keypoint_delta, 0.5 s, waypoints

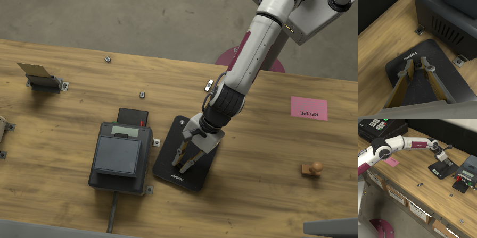R 27 995 203, -41 80 -44, -73 0 68, 21. Camera 1902, 2 94 33, 100 -2 0

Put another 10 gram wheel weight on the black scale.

R499504499516500485485500514
